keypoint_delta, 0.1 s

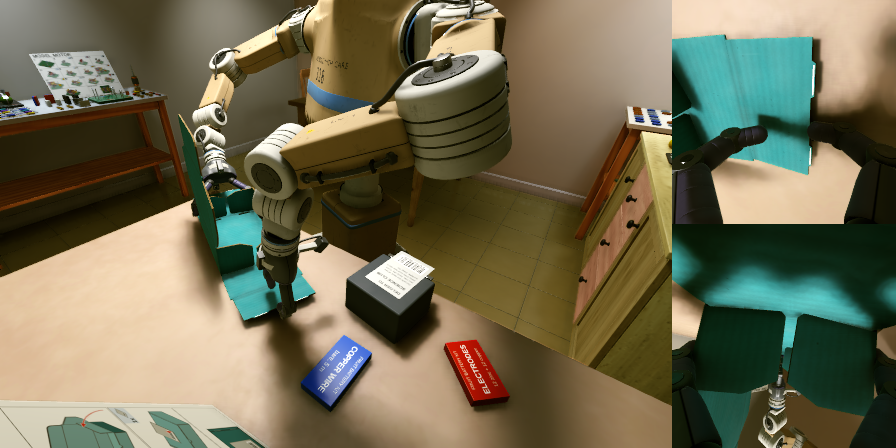R -284 431 734, 36 56 -74, 86 12 50, 126, tips 0 -83 139, 0 84 139. L -109 442 427, -16 97 16, 47 22 -85, 35, tips 0 29 132, 0 -22 130. Base. Camera 465, 1 54 84, 100 -2 0

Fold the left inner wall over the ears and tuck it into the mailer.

R502501497500498499500499500t500527509i500453511 L499486502484496527500497500t500491497i500500500 B500500500
